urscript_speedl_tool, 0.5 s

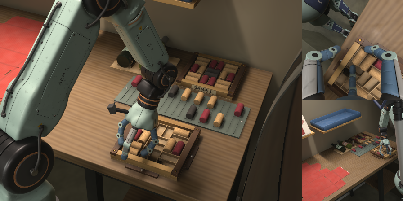R -34 870 859, -30 92 -24, 31 34 89, 67, tips 0 -42 146, 35 21 146, -36 21 146. Base. Camera 915, 2 62 78, 100 -3 0

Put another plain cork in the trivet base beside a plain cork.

speedl(in_tool([-0.005, 0.008, -0.043, 0.18, -0.22, -0.41]), a=5)
rq_move(132)
set_thumb([0.000, 0.000, 0.000])
set_index([-0.003, -0.001, 0.000])
set_middle([0.000, 0.000, 0.000])
set_base([0.000, 0.000, 0.000])
